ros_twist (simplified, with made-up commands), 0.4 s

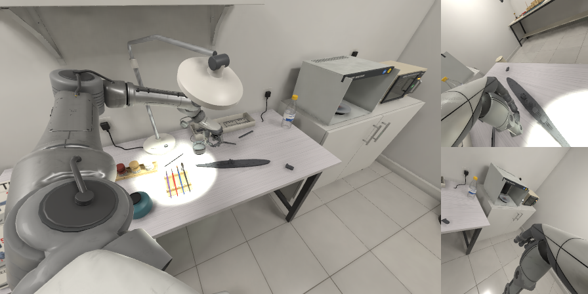R 602 -301 357, 0 0 -100, 100 0 0, 104, tips 9 -10 133, 25 112 135, 7 113 135, -11 113 131. L 602 418 105, 0 0 -100, -46 89 0, 0, tips 18 -40 123, 19 -59 124, 7 -47 77, -11 -44 68. Base. Head 34 41. Camera 124 48 628, 62 43 -66, 57 -82 0

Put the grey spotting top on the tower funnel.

right_twist: {linear: {x: 0.000, y: 0.000, z: 0.000}, angular: {x: 0.00, y: 0.00, z: 0.00}}
right_gripper: {position: 0.104}
right_thumb: {thumb_x: 0.000, thumb_y: 0.000, thumb_z: 0.000}
right_index: {index_x: 0.000, index_y: 0.000, index_z: 0.000}
right_middle: {middle_x: 0.000, middle_y: 0.000, middle_z: 0.000}
right_ring: {ring_x: 0.000, ring_y: 0.000, ring_z: 0.000}
left_twist: {linear: {x: 0.019, y: -0.061, z: -0.025}, angular: {x: 0.00, y: 0.01, z: 0.30}}
left_gripper: {position: 0.000}
left_thumb: {thumb_x: 0.000, thumb_y: 0.000, thumb_z: 0.000}
left_index: {index_x: 0.000, index_y: 0.000, index_z: 0.000}
left_middle: {middle_x: 0.000, middle_y: 0.000, middle_z: 0.000}
left_ring: {ring_x: 0.000, ring_y: 0.000, ring_z: 0.000}
cmd_vel: {linear: {x: 0.000, y: 0.000}, angular: {z: 0.000}}
head: {pan: 0.00, tilt: 0.00}
